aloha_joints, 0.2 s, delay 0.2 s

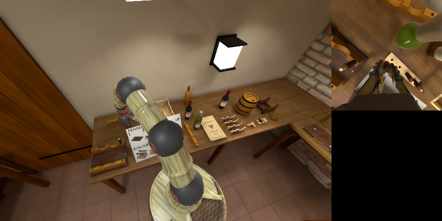R joints 12 35 33 75 0 36 -25, 654 -131 948, 1 -1 -100, 24 -97 1, 20. Torso joints 379. Base. Camera 32 129 1868, 42 -49 -76, -76 -65 0
[0.205, 0.609, 0.583, 1.317, -0.008, 0.620, -0.445, 0.15, 0.379, 0.000, 0.000, 0.000]

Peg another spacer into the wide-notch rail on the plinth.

[0.045, 0.564, 0.537, 1.313, -0.004, 0.727, -0.379, 0.00, 0.379, 0.000, 0.000, 0.000]
